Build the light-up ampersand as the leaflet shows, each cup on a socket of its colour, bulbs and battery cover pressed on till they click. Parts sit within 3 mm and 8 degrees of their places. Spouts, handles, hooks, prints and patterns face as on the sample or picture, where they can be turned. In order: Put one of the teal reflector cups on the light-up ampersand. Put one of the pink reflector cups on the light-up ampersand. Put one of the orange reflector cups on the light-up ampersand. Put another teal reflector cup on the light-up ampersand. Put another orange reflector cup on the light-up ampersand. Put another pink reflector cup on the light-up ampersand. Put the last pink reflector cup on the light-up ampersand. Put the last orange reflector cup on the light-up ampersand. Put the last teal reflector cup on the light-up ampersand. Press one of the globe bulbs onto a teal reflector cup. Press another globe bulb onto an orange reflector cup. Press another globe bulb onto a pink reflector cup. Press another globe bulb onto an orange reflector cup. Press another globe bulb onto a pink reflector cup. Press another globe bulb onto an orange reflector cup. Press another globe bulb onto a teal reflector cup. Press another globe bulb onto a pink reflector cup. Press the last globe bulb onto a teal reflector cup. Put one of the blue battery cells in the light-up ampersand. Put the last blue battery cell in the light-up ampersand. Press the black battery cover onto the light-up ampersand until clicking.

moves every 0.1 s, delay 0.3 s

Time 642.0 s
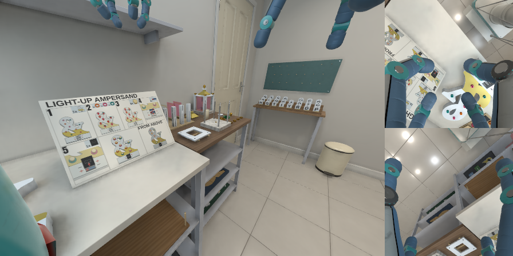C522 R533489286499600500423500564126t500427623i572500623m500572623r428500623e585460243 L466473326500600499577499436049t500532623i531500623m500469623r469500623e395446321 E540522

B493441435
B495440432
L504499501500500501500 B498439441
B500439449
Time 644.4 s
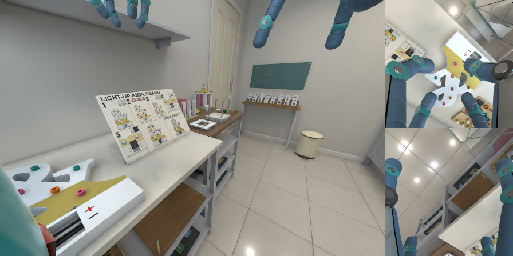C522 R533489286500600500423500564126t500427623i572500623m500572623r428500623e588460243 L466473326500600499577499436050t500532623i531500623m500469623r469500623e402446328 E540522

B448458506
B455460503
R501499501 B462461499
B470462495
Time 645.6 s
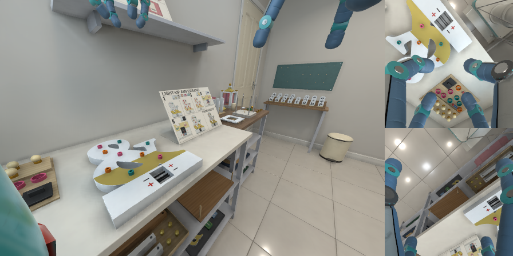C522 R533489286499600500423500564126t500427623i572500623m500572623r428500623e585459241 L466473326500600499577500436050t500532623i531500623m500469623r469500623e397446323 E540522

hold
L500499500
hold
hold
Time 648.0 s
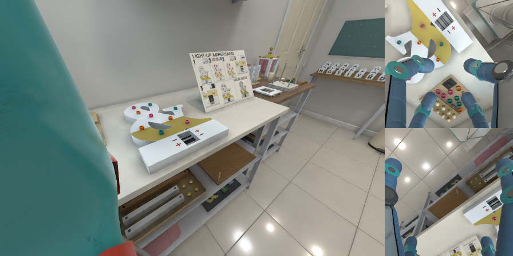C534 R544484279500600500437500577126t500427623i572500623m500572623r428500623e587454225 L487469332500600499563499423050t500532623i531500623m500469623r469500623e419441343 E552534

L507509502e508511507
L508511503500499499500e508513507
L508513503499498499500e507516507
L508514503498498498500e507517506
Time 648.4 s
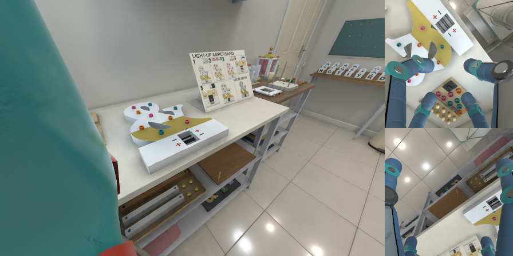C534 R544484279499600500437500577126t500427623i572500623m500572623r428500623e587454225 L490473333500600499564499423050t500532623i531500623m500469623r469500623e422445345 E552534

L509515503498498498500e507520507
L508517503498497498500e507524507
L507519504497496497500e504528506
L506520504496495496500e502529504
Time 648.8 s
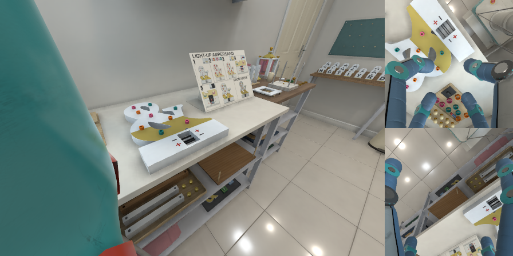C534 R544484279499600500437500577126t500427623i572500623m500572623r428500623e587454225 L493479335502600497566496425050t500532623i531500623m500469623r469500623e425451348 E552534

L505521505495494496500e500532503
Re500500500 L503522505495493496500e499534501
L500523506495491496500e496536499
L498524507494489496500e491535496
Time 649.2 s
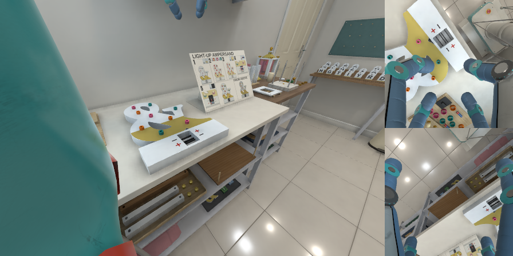C534 R544484279499600500437500577126t500427623i572500623m500572623r428500623e587454225 L497488336507599492571490430050t500532623i531500623m500469623r469500623e428463350 E552534

L495525508494488496500e490539493
L492525510494486496500e486538490
L488527510493485497500e482539487
L484527512493483497500e480536484
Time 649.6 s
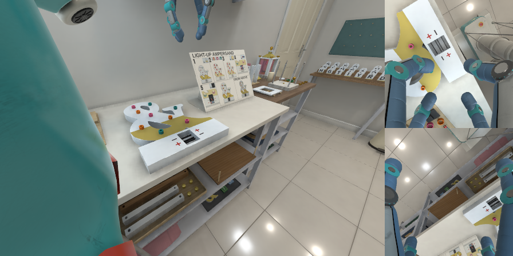C534 R544484279499600500437500577126t500427623i572500623m500572623r428500623e586455225 L497499339514598484579479443050t500532623i531500623m500469623r469500623e426478350 E552534

L479528513494481498500e477535480
L474528513494480499500e475532477
L469528513494479500500e473529474
L464528512495478501500e471526471
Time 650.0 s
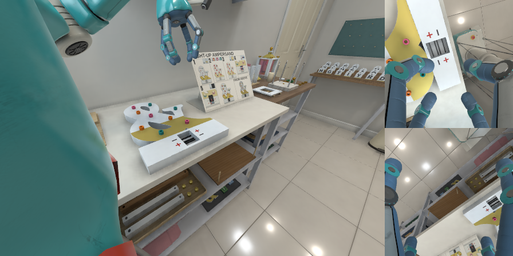C534 R544484279499600500437500577126t500427623i572500623m500572623r428500623e587454225 L491511344523595479589471466050t500532623i531500623m500469623r469500623e418494344 E552534

L460526512496478502500e470522468
L455525511496477503500e469518466
L451524509497476504500e469514464
L448523506497477505500e470511464
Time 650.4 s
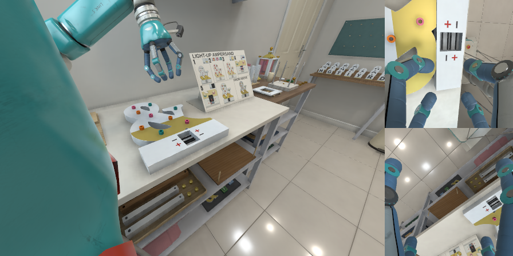C534 R544484279499600500437500577126t500427623i572500623m500572623r428500623e587454225 L477524350530593480595470498050t500532623i531500623m500469623r469500623e407507333 E552534

L445520504498477506500e471506463
L442517502499477507500e472503462
L442513499499478508500
L441510497499479508500
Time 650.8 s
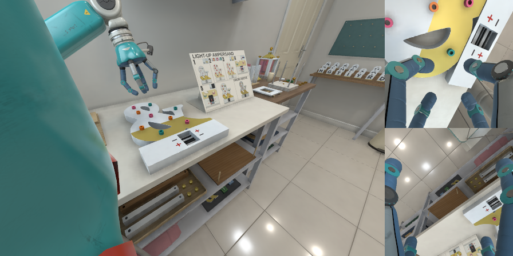C534 R544484279499600500437500577126t500427623i572500623m500572623r428500623e587454225 L455535353530594486591476533050t500532623i531500623m500469623r469500623e394514318 E552534

L443507495500480508500
L446504493500482509500
L448501491500483509500
L452499490501485508500
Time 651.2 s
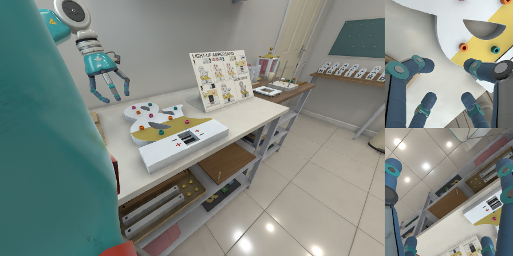C534 R544484279499600500437500577126t500427623i572500623m500572623r428500623e587454225 L429541353523597493577486562050t500532623i531500623m500469623r469500623e383514302 E552534

L456497490501486507500
L461495490501488507500
L466495490501490507500
L472495491500492506500
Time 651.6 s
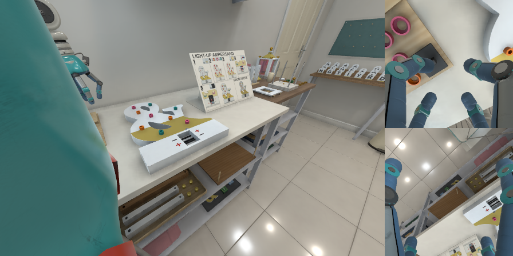C534 R544484279499600500437500577126t500427623i572500623m500572623r428500623e587454225 L407541349512599498561495579050t500532623i531500623m500469623r469500623e375510288 E552534

L478495493500493504500
L484496495500495503500
L490497497501497502500
L496498498
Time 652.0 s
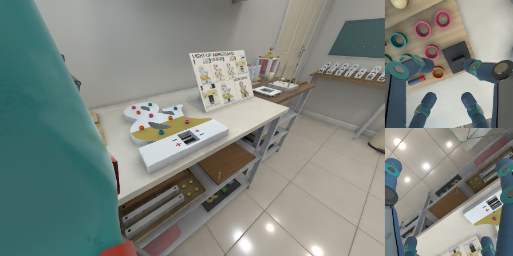C534 R544484279499600500437500577126t500427623i572500623m500572623r428500623e587454225 L393540345503600499549499587050t500532623i531500623m500469623r469500623e372506280 E552534

hold
hold
L499499499
L494499496e496491494
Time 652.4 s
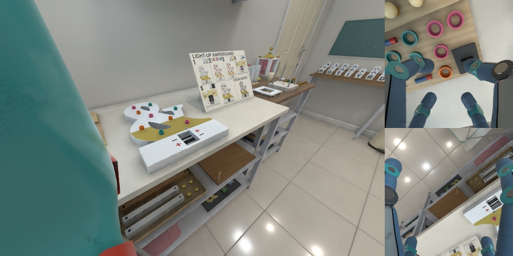C534 R544484279500600500437500577126t500427623i572500623m500572623r428500623e587454225 L389539343500600500546499589050t500532623i531500623m500469623r469500623e371505277 E552534

L487499491
L478499484
L473502480499500500500
L471514479
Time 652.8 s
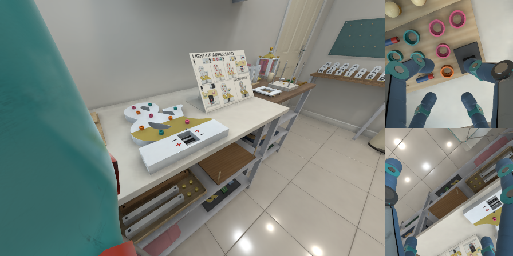C534 R544484279499600500437500577126t500427623i572500623m500572623r428500623e587454225 L388539342500600500546500589050t500532623i531500623m500469623r469500623e370504276 E552534

L473528481
L481536487
L490537494
L497531498e508516496
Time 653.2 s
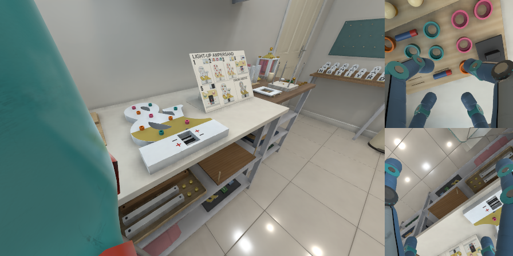C534 R544484279500600500437500577126t500427623i572500623m500572623r428500623e587454225 L377543334500600500546500589050t500532623i531500623m500469623r469500623e369501265 E552534

L499523499
L500512500
hold
hold
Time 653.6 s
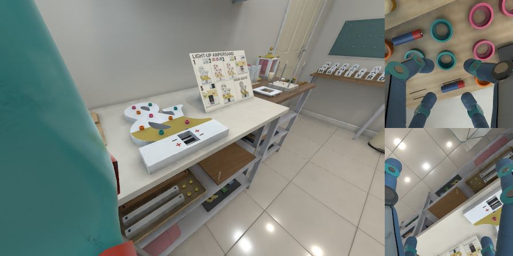C534 R544484279499600500437500577126t500427623i572500623m500572623r428500623e587454225 L373558331500600499546501589050t500532623i531500623m500469623r469500623e372506260 E552534

hold
L499510497
L498522494
L498527495
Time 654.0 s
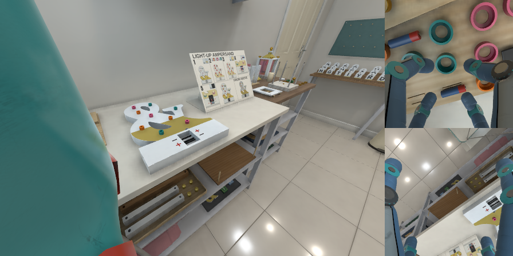C534 R544484279500600500437500577126t500427623i572500623m500572623r428500623e587454225 L373560331500600499546501589050t500532623i531500623m500469623r469500623e373508259 E552534

L498526497
L499521498
L500514499
L500507500
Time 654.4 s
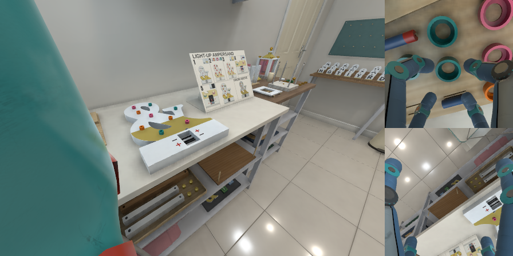C534 R544484279500600500437500577126t500427623i572500623m500572623r428500623e587454225 L372569329500600499546501589050t500532623i531500623m500469623r469500623e375511258 E552534

hold
hold
hold
hold
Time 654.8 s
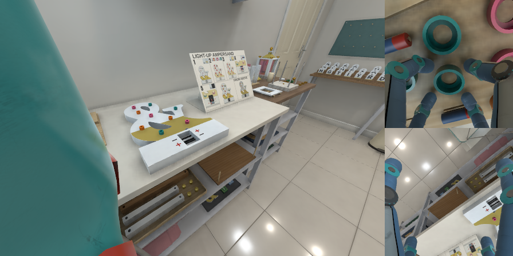C534 R544484279500600500437500577126t500427623i572500623m500572623r428500623e587454225 L372575328500600499546501589050t500532623i531500623m500469623r469500623e376513258 E552534

L499492500
L499485500500499500500
L498477502500494500500e498496501
L496474506500489500500
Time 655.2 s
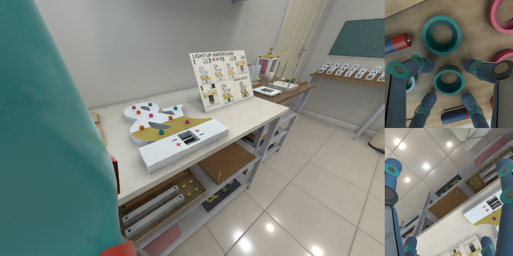C534 R544484279500600500437500577126t500427623i572500623m500572623r428500623e587454225 L372575328500600499546501589050t500532623i531500623m500469623r469500623e376513258 E552534

L492481517500486500500
L488492526500484500500
L488497527500483500500
L491499519500484500500
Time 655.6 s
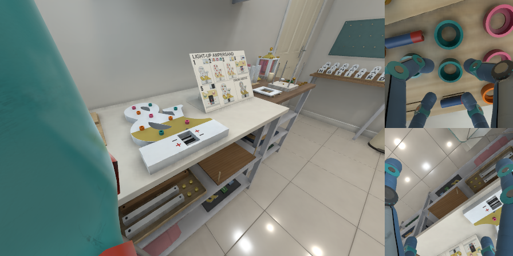C534 R544484279500600500437500577126t500427623i572500623m500572623r428500623e587454225 L370566331500600499536501593050t500532623i531500623m500469623r469500623e375512259 E552534

L496499510501490500500
L499499503
hold
hold
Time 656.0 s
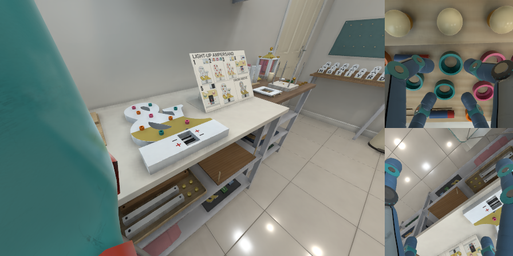C534 R544484279499600500437500577126t500427623i572500623m500572623r428500623e587454225 L366565340500600499513501599050t500532623i531500623m500469623r469500623e374512269 E552534

L500507499t500497499i495500499m500505499r505500499
L501515499t500485495i479500492m500521492r521500492
L501518499t500495499i492500498m500508498r508500498e506510500
L500517500t500484494i477500490m500523490r523500490e506510501
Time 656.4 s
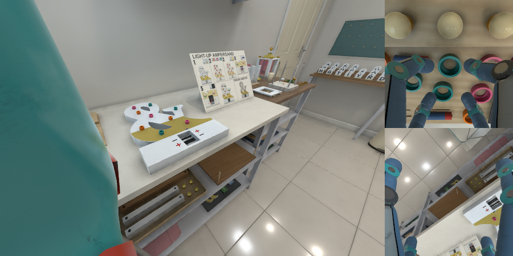C534 R544484279500600500437500577126t500427623i572500623m500572623r428500623e587454225 L366565341500600500512500599049t500532623i531500623m500469623r469500623e375513270 E552534

L500513500t500506503i510500504m500490504r490500504
L500509500
L500505499
Li511500504m500489504r489500504
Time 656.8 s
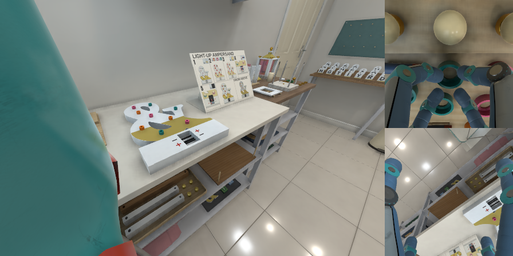C534 R544484279500600500437500577126t500427623i572500623m500572623r428500623e587454225 L366573340500600500513500599020t500519619i514500617m500486617r486500617e377516270 E552534

Li504500501r489500504
Lt500501500r495500502
Lr499500500
Lr501500500
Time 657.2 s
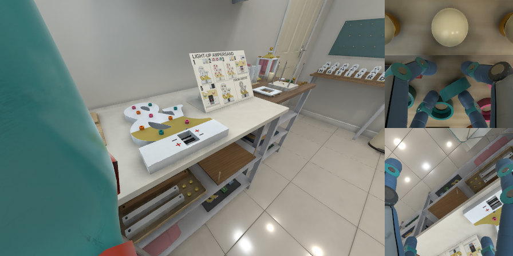C534 R544484279499600500437500577126t500427623i572500623m500572623r428500623e587454225 L366575340500600500513500599042t500528623i528500623m500472623r473500623e377517270 E552534

hold
Lr501500500
hold
hold
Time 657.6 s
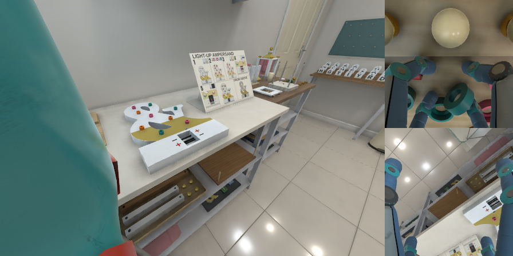C534 R544484279499600500437500577126t500427623i572500623m500572623r428500623e587454225 L366575340500600500513500599044t500529623i529500623m500471623r470500624e377517270 E552534

hold
hold
hold
hold
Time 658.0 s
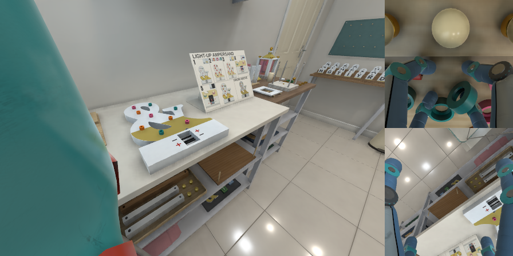C534 R544484279500600500437500577126t500427623i572500623m500572623r428500623e587454225 L366575340500600500513500599044t500529623i529500623m500471623r471500624e377517269 E552534

hold
L502496500
L503492499
L503490499
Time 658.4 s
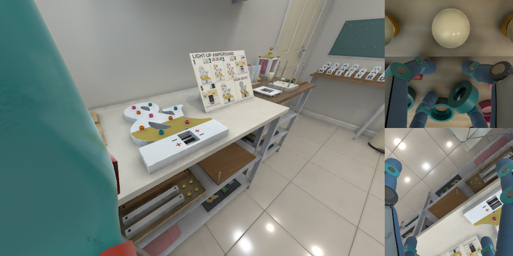C534 R544484279500600500437500577126t500427623i572500623m500572623r428500623e587454225 L366575340500600500513500599044t500529623i529500623m500471623r471500624e377517269 E552534

L501490500
L498493500
L495495500
L493497501
